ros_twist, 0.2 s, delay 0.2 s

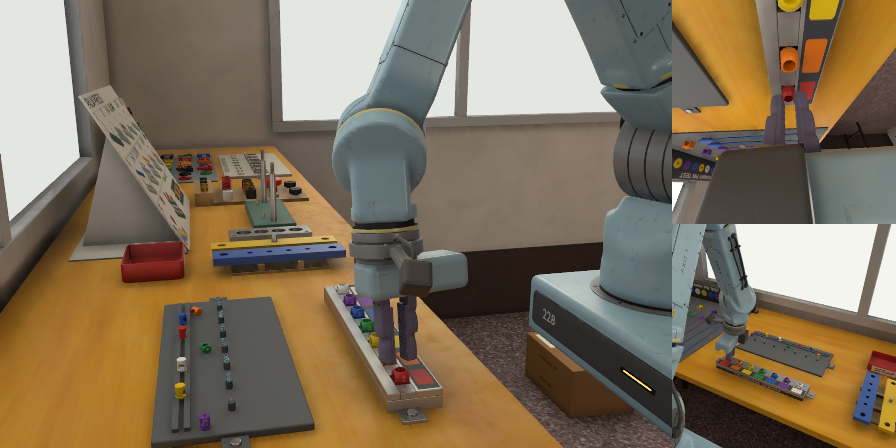R 451 125 48, -3 15 -99, -98 -19 0, 11. Base. Camera 626 693 321, -20 -95 -24, -98 21 -1

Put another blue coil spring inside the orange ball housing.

twist: {linear: {x: 0.170, y: -0.042, z: 0.016}, angular: {x: 0.00, y: 0.00, z: 0.11}}
gripper: {position: 0.011}
cmd_vel: {linear: {x: 0.000, y: 0.000}, angular: {z: 0.00}}
